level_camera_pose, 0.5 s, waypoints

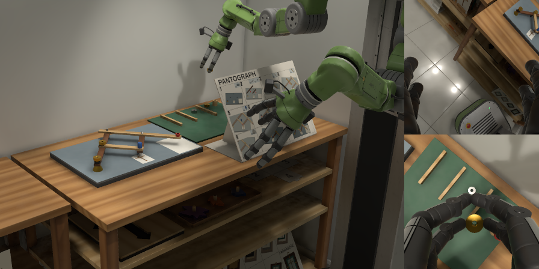R 31 596 2201, -40 91 7, 13 -2 99, 0, tips 18 -6 146, 18 7 146, -18 22 146, -18 -15 147. L 135 481 1177, -62 73 30, 9 -31 95, 126, tips 18 74 147, 18 -74 147, -18 -74 147, -18 74 147. Base. Camera 809, 1 38 93, 100 -2 0
R508649800460591507513498599000t500500500i500500500m500500500r500500500 L534620544438573530509469595126t500500500i500500500m500500500r500500500 B500500500

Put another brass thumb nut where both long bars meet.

R507648801459591507517500598000t500502499i500497498m500493498r500505497
